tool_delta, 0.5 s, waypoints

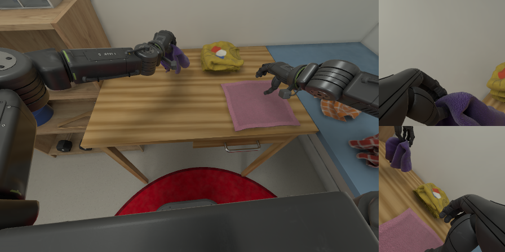R 257 353 402, -11 94 33, -27 -35 90, 55, tips 13 5 104, 17 73 105, 4 73 105, -10 73 102, -23 74 92. L -69 328 589, 19 72 66, -20 69 -70, 5, tips 8 -32 103, 20 -48 106, 4 -51 107, -10 -44 102, -23 -43 92. Base. Head -6 57. Camera 1264, 0 84 54, 100 0 0

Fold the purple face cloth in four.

R500500500500500500499t500500500i500500500m500500500r500500500l500501500 L479527469485513515495t507478490i498513494m500511495r500504498 B500500500 E500499
